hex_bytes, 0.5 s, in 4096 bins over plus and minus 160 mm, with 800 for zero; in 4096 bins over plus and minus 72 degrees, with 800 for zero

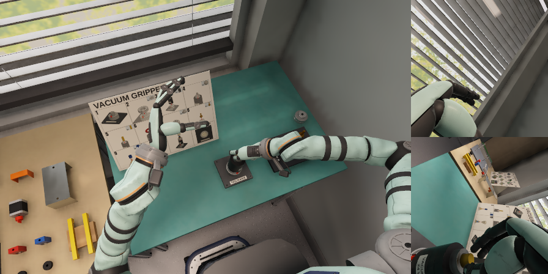R 152 793 323, -11 94 32, -99 -9 -8, 17, tips 12 25 105, 18 54 106, 3 55 105. L -10 414 280, 86 -12 49, 50 31 -81, 81, tips 13 10 103, 18 -89 104, 3 -89 105. Base. Camera 953, 4 90 44, 100 -4 0

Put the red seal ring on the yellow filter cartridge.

7D080C76D800800800A6380A7C580780083E80780680B7F4800800800800800800000800800800800800800800800800800800800
